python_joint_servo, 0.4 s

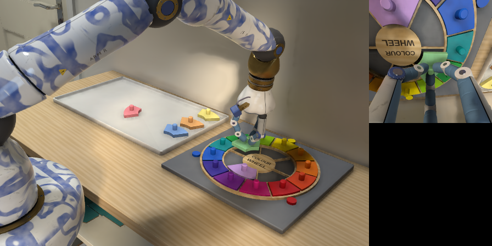R joints 22 56 13 64 -4 60 -74, 649 -128 55, 5 11 -99, 48 87 13, 8, tips 0 -12 146, 11 6 146, -10 5 146. Torso joints 526. Base. Camera -146 -610 543, 67 59 -44, 67 -74 3
arm.servo_j([0.384, 0.969, 0.227, 1.122, -0.072, 1.041, -1.287])
arm.gripper.move(0.008)
arm.move_thumb(0.000, -0.012, 0.146)
arm.move_index(0.011, 0.006, 0.146)
arm.move_middle(-0.010, 0.005, 0.146)
torso.move(0.526)
base.move(0.000, 0.000, 0.000)

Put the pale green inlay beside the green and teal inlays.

arm.servo_j([0.365, 0.992, 0.207, 1.107, -0.088, 1.046, -1.267])
arm.gripper.move(0.000)
arm.move_thumb(0.000, -0.008, 0.144)
arm.move_index(0.005, 0.003, 0.143)
arm.move_middle(-0.004, 0.002, 0.143)
